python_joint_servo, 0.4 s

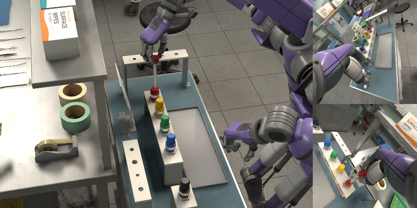R joints 139 45 -94 102 94 -68 29, 523 -103 303, 0 -1 -100, 86 51 0, 22, tips 15 28 125, 24 65 126, 7 64 126, -10 42 58. L joints 144 91 -95 113 119 -83 -28, 369 331 272, 0 0 -100, -58 82 0, 40, tips 15 -19 125, 23 -74 125, 6 -75 126, -10 -40 66. Torso joints 463. Base. Camera 773 1155 1268, -15 -72 -68, -98 19 1
right.servo_j([2.424, 0.790, -1.645, 1.786, 1.641, -1.182, 0.510])
right.gripper.move(0.022)
right.move_thumb(0.015, 0.028, 0.125)
right.move_index(0.024, 0.065, 0.126)
right.move_middle(0.007, 0.064, 0.126)
right.move_ring(-0.010, 0.042, 0.058)
left.servo_j([2.515, 1.591, -1.651, 1.971, 2.075, -1.446, -0.482])
left.gripper.move(0.040)
left.move_thumb(0.015, -0.019, 0.125)
left.move_index(0.023, -0.074, 0.125)
left.move_middle(0.006, -0.075, 0.126)
left.move_ring(-0.010, -0.040, 0.066)
torso.move(0.463)
base.move(0.000, 0.000, 0.000)

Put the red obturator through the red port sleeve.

right.servo_j([2.325, 0.832, -1.714, 1.887, 1.504, -1.066, 0.582])
right.gripper.move(0.007)
right.move_thumb(0.015, 0.037, 0.123)
right.move_index(0.023, 0.060, 0.125)
right.move_middle(0.006, 0.060, 0.125)
right.move_ring(-0.010, 0.041, 0.058)
left.servo_j([2.513, 1.592, -1.653, 1.972, 2.074, -1.444, -0.482])
left.move_thumb(0.015, -0.020, 0.125)
left.move_index(0.023, -0.075, 0.126)
